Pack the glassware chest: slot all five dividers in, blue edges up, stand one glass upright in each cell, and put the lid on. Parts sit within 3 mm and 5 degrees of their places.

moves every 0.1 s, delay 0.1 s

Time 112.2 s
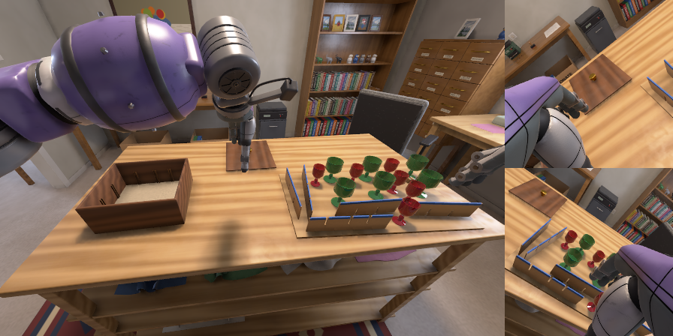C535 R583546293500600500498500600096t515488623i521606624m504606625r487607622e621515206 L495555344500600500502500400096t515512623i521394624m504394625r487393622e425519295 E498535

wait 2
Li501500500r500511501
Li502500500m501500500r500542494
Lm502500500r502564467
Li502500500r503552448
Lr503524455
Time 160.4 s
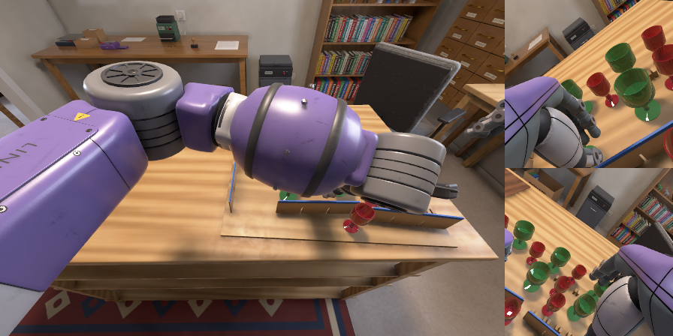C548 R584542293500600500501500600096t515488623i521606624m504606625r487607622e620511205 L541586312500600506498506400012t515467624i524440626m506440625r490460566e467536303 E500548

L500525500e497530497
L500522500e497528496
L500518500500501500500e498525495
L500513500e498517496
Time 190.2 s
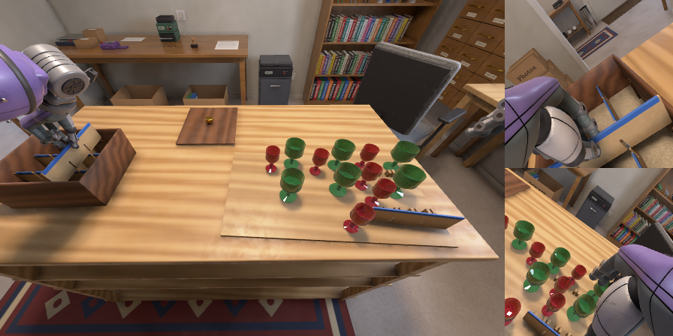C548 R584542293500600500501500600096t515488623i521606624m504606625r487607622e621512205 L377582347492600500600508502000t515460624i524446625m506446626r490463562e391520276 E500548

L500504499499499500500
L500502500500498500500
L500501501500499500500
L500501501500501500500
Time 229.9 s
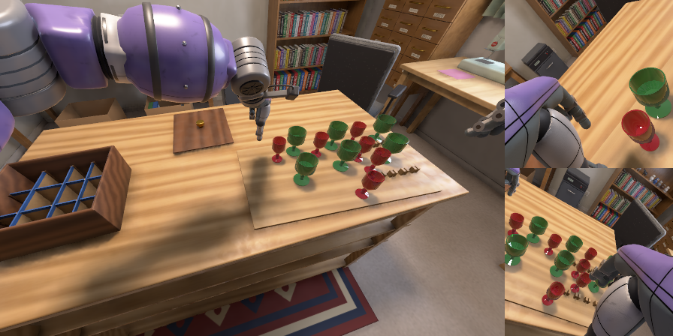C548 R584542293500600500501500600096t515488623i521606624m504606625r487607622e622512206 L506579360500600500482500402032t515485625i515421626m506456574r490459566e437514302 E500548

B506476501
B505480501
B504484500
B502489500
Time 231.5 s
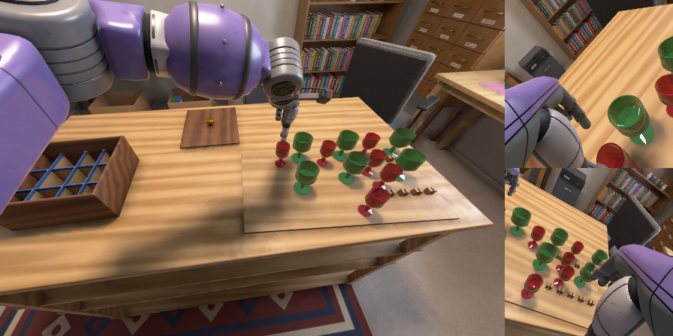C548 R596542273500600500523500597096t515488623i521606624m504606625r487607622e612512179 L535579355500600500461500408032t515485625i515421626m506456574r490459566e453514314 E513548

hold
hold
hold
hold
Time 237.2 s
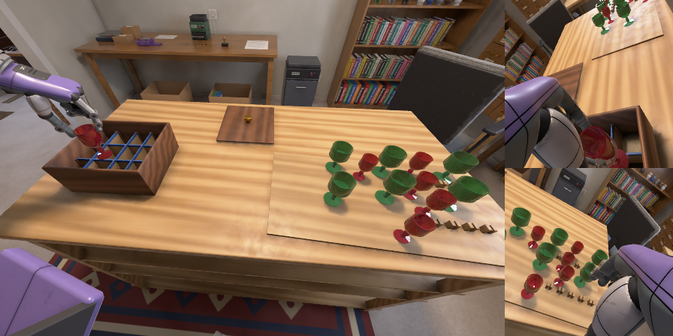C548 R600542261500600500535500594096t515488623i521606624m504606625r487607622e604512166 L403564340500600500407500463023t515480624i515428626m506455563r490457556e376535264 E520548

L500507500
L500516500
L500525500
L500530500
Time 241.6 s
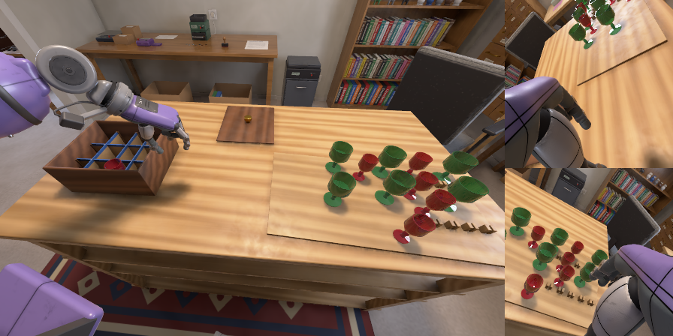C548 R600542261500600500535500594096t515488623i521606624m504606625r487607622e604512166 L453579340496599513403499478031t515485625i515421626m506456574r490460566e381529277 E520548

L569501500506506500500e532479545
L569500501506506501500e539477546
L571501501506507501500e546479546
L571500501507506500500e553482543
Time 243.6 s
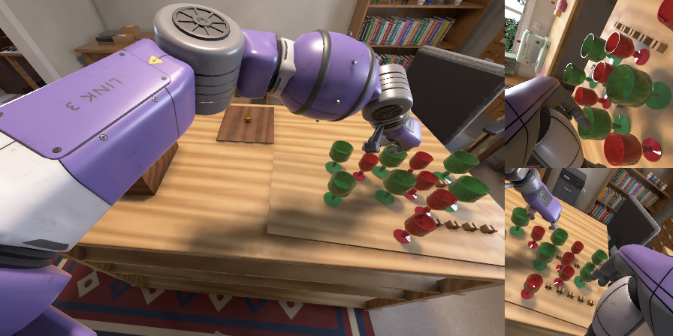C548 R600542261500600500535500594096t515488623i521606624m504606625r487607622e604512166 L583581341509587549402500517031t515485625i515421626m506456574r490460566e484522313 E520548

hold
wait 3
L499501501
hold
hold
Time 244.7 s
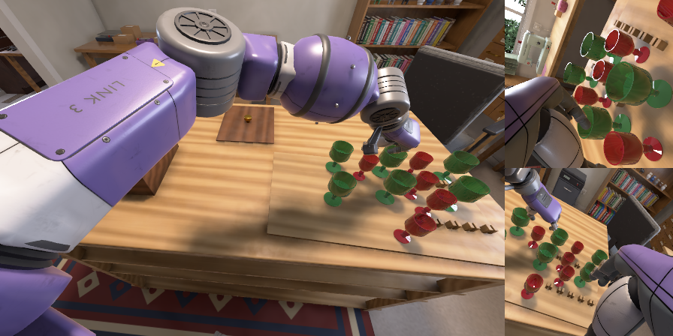C548 R600542261500600500535500594096t515488623i521606624m504606625r487607622e604512166 L583584341509587549402500517031t515485625i515421626m506456574r490460566e484523314 E520548

L500519499
L501516499
L500514499
L500507500
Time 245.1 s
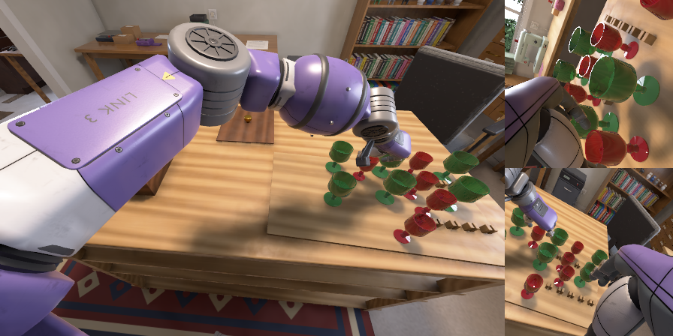C548 R600542261500600500535500594096t515488623i521606624m504606625r487607622e604512166 L583591341509587549402500517031t515485625i515421626m506456574r490460566e485526313 E520548

hold
hold
hold
Lt500494500i500506500
hold
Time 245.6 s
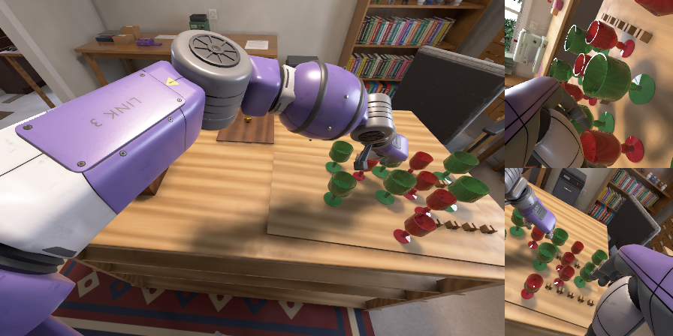C548 R600542261500600500535500594096t515488623i521606624m504606625r487607622e604512166 L583592341509587549402500517030t515484625i515422626m506456574r490460566e485527313 E520548

Li500506500
Lt500495500i500507500
Lt500495500i500507500
Lt500497499i500505499
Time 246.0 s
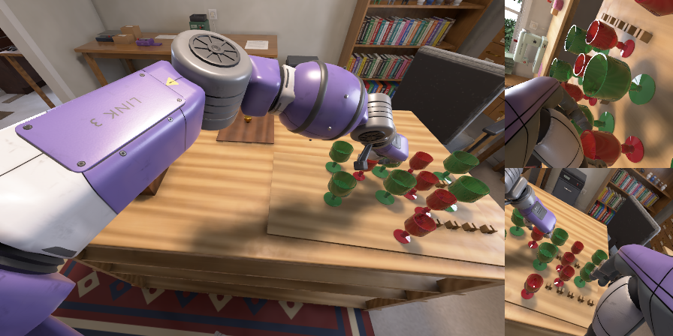C548 R600542261500600500535500594096t515488623i521606624m504606625r487607622e604512166 L583592341509587549402500517023t515480625i515428626m506456574r490460566e485527313 E520548

Lt501492498i501508498m500500498r500500498
Lt501487497i501512497m500500497r500500497
L500495500m500500497
L500487500t501486497i501513497m500500497r500500497
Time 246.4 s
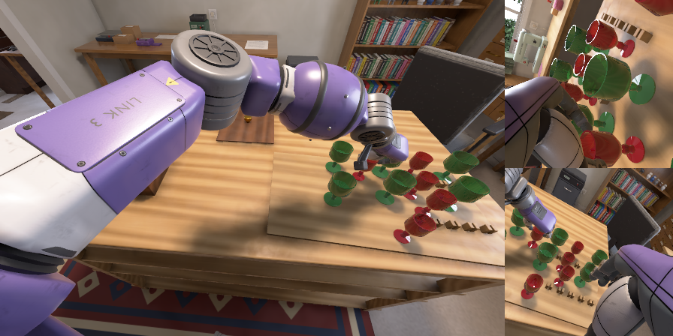C548 R600542261500600500535500594096t515488623i521606624m504606625r487607622e604512166 L583592341509587549402500517021t515479624i515429626m506456571r490460564e485527313 E520548

L500473500i502513497m500500497r500500497
L500459500m500500497
L500450500i502514497m500500497r500500497e497473499
L500444500m500500497e497471498
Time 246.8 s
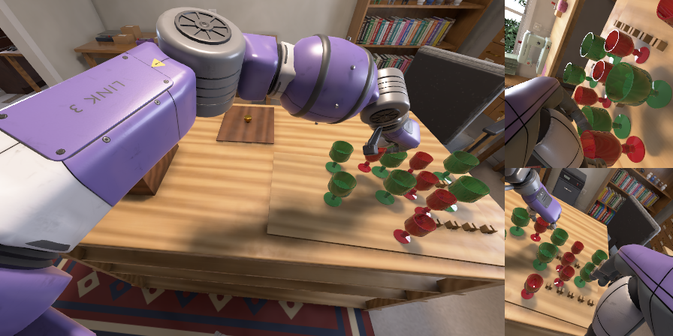C548 R600542261500600500535500594096t515488623i521606624m504606625r487607622e604512166 L583579341509587549402500517021t515479624i515429626m506456568r490460561e484522314 E520548

L489449501500499500500m500500497r500499497e488471500
L471459505500496500500m500500497e472470504
L451476508500493501500
L440489510500492500500m500499498r500499498
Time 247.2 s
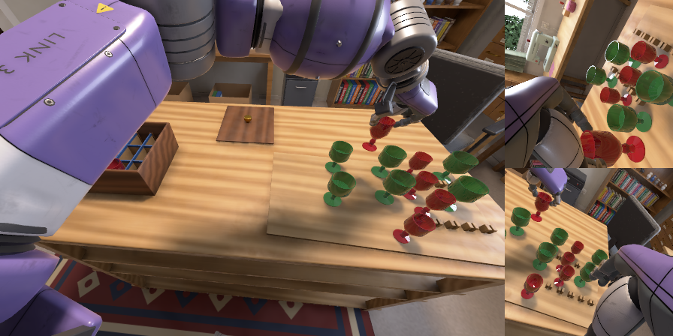C548 R600542261500600500535500594096t515488623i521606624m504606625r487607622e604512166 L572560343506586550401500512021t515479624i515429626m506456564r490459557e473507315 E520548

L434498511499491500500
L432501511499490500500e439492503
L432501511500490501500e441493498
L432501510500491501500e441497494
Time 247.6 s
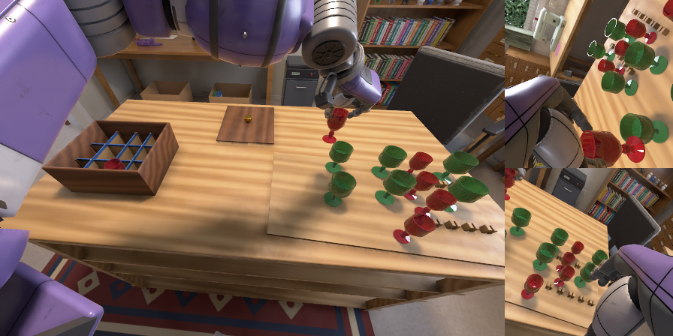C548 R600542261500600500535500594096t515488623i521606624m504606625r487607622e604512166 L545559348500586550400501499021t515479624i515429626m506455563r490458556e448504317 E520548

L431502511499491501500e441502491
L432501511499490500500e442504487
L433501510500490500500e445506483
L432501510500491501500e446509479
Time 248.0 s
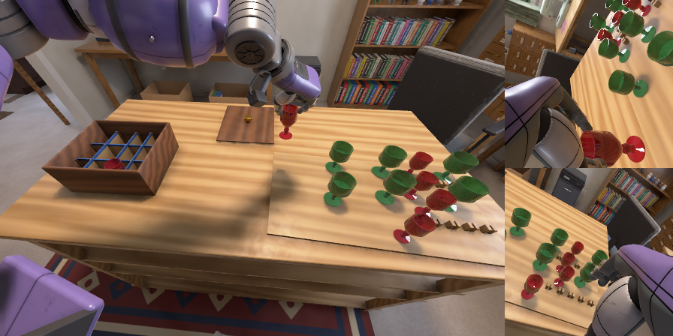C548 R600542261500600500535500594096t515488623i521606624m504606625r487607622e604512166 L520559352495587550401501487021t515479624i515429626m506455563r490458556e429505313 E520548

L431501511499491501500e447511475
L431500511499490501500
L434501511500490501500
L433501511500490501500
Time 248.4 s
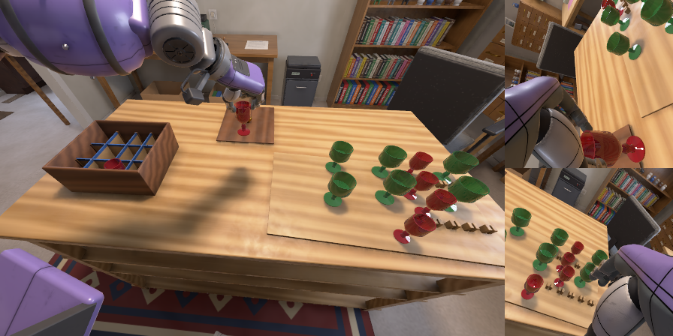C548 R600542261500600500535500594096t515488623i521606624m504606625r487607622e604512166 L488559357487587548404500472022t515479624i515429626m506455563r490458556e402511300 E520548

L432500511500491500500
L433500511500491500500
L433501511500490501500
L434500511500490501500
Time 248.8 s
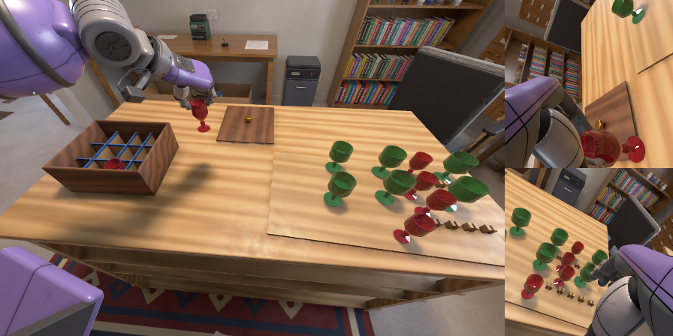C548 R600542261500600500535500594096t515488623i521606624m504606625r487607622e604512166 L462559361481587546408501461022t515479624i515429626m506455563r490458556e390519290 E520548

L435500511500491500500
L432500511500491500500
L433500510500491501500
L433500511500490501500
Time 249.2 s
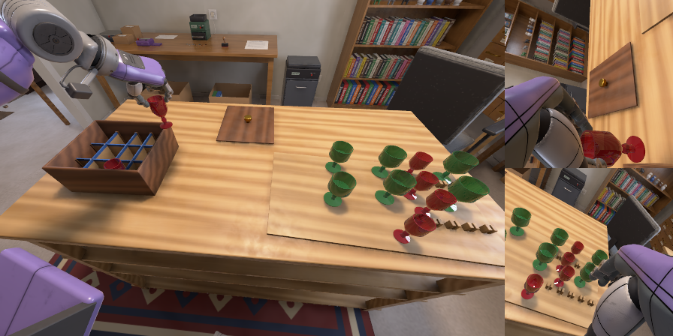C548 R600542261500600500535500594096t515488623i521606624m504606625r487607622e604512166 L431560366475587543414501448021t515479624i515429626m506455563r490458556e380529275 E520548

L433500511500490501500
L433500511500490500500
L433500511500490500500
L433500511500491500500
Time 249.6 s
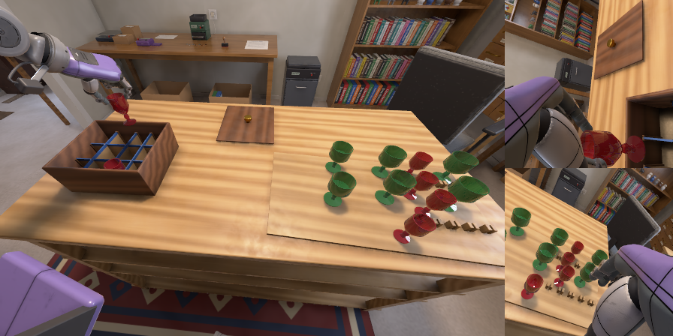C548 R600542261500600500535500594096t515488623i521606624m504606625r487607622e604512166 L402560371469587539423501436021t515479624i515429626m506455563r490458556e378532269 E520548

L437501510500491501500
L444502509500492501500
L460506507500494501500
L477511504
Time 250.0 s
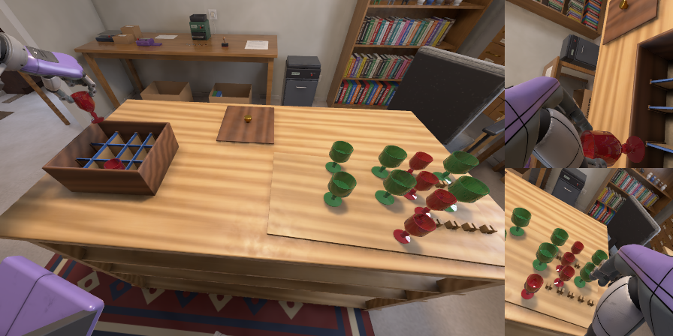C548 R600542261500600500535500594096t515488623i521606624m504606625r487607622e604512166 L379561374465587535430500429021t515479624i515429626m506455563r490458556e378531270 E520548

L491510502
L498506501500499501500
hold
hold
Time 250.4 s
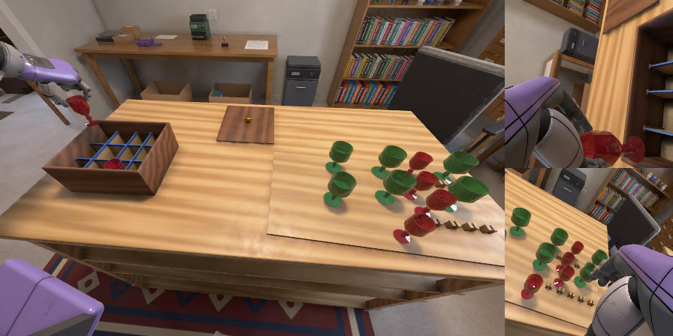C548 R600542261500600500535500594096t515488623i521606624m504606625r487607622e604512166 L376564375464587534431500427021t515479624i515429626m506455563r490458556e378531270 E520548

hold
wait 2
L501499499
hold
hold
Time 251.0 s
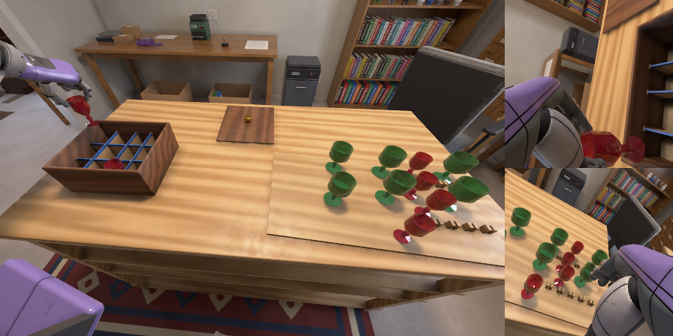C548 R600542261500600500535500594096t515488623i521606624m504606625r487607622e604512166 L376564374464587534431500427021t515479624i515429626m506455563r490458556e378531270 E520548

hold
L501508500502500500500e500505497
L501516500503500501500e499508493
L500525499
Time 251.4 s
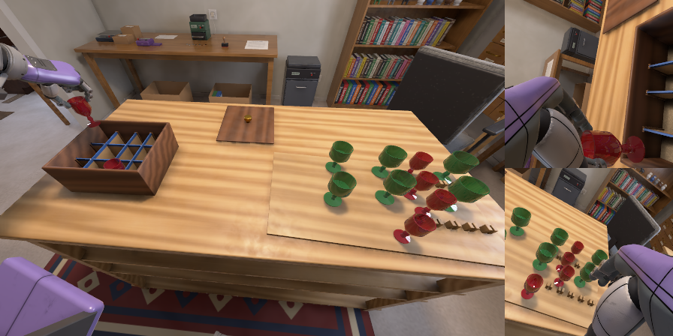C548 R600542261500600500535500594096t515488623i521606624m504606625r487607622e604512166 L377567374463586536431501427021t515479624i515429626m506455563r490458556e378533269 E520548

L500530499
L500534500
L500532500
L500529500
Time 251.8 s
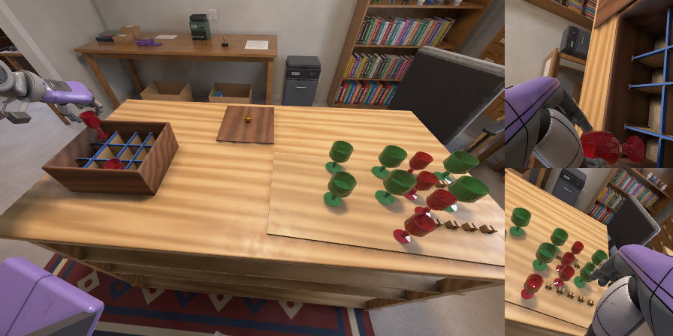C548 R600542261500600500535500594096t515488623i521606624m504606625r487607622e604512166 L377580374463585536431501427021t515479624i515429626m506455563r490458556e377534268 E520548

L501524500t500486498r499499500
L501520500
L500518500
L499515499
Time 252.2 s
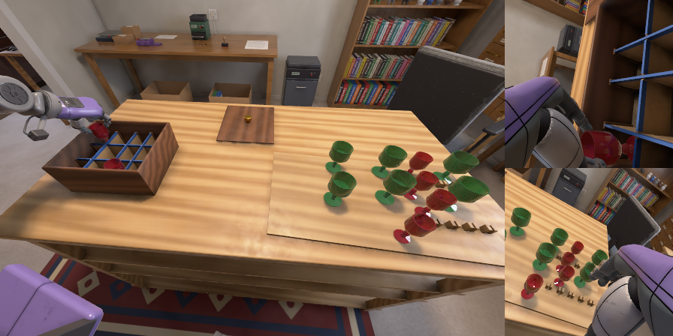C548 R600542261500600500535500594096t515488623i521606624m504606625r487607622e604512166 L377589375463585536431501427021t514479625i515430626m506455563r489457556e378534269 E520548

L500512499
L500506500
L500502500
hold
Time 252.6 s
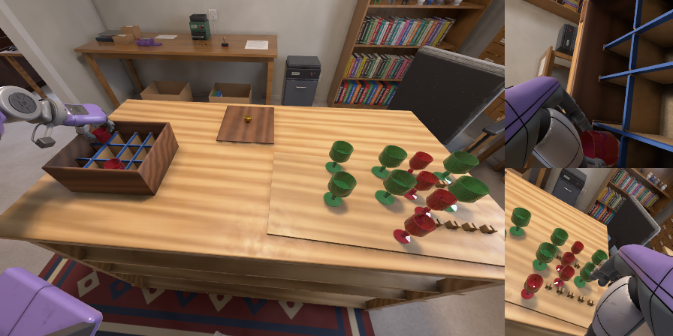C548 R600542261500600500535500594096t515488623i521606624m504606625r487607622e604512166 L377592374463585536431501427021t514479625i515430626m506455563r489457556e378534269 E520548

hold
Lt501493499i501507499
Lt500499500i500501500
Lt500501500i500499500
Lt500502500i500499500
Lt500502500i500498500
Lt500503500i500497500
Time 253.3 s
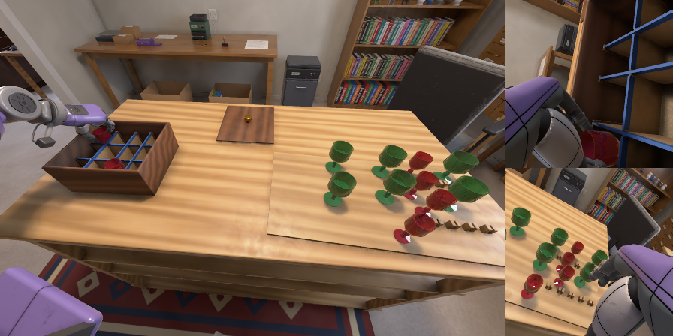C548 R600542261500600500535500594096t515488623i521606624m504606625r487607622e604512166 L377592374463585536431501428025t514481625i515427626m506455563r489457556e378534269 E520548

Lt500503500i500496500
Lt500501500m500501504r500502504
Lt501500500i500499500m500502507r500501505
Lt501499500m500501508r501501505
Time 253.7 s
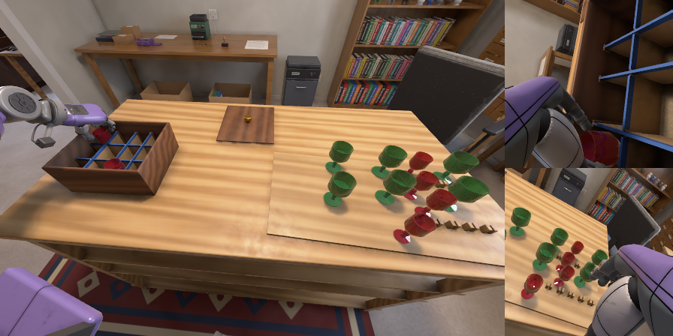C548 R600542261500600500535500594096t515488623i521606624m504606625r487607622e604512166 L377592374463585536431501427029t514483625i515424626m506456565r489458558e378534269 E520548

Lm500500506r501501506
Lm500500505
Lr500501504
hold
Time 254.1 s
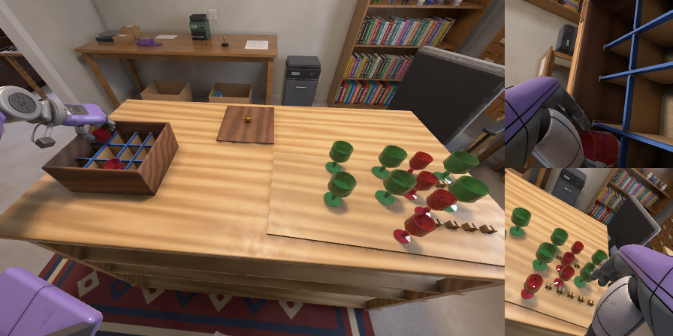C548 R600542261500600500535500594096t515488623i521606624m504606625r487607622e604512166 L377592374463585536431501427027t515483625i515424626m506457573r490459564e378534269 E520548

hold
L502491498
L506481496
L512469494e497504490
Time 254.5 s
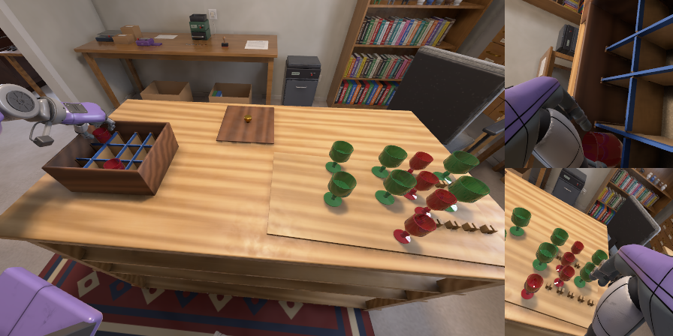C548 R600542261500600500535500594096t515488623i521606624m504606625r487607622e604512166 L378588374463585537431501428027t515483625i515424626m506457574r490460566e377534268 E520548

L520463493499500499500e498506491
L538473487497501497500
L555490481495501495500
L565499477494501495500
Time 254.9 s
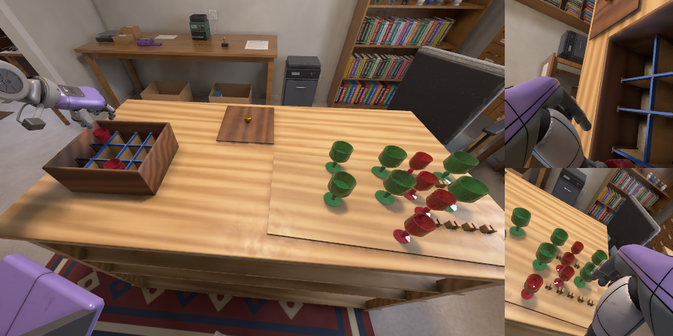C548 R600542261500600500535500594096t515488623i521606624m504606625r487607622e604512166 L393578368466588534431501428027t515483625i515424626m506457574r490460566e376536264 E520548

L568500477494501495500
L566500477495501494500
L566500477495501494500
L566500477494501494500
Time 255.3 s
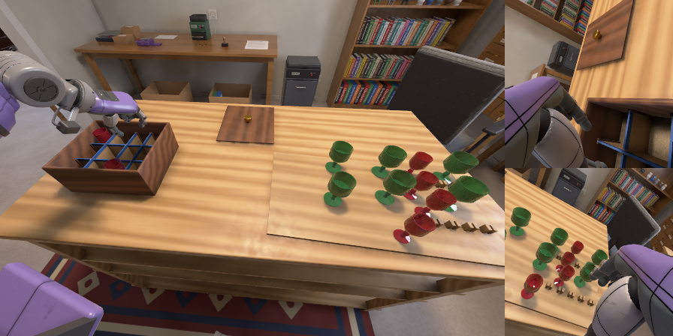C548 R600542261500600500535500594096t515488623i521606624m504606625r487607622e604512166 L421578358473592528430501429027t515483625i515424626m506457574r490460566e377534266 E520548

L566500477494501494500
L566500477494501494500
L566501477494501494500
L567500477495502494500
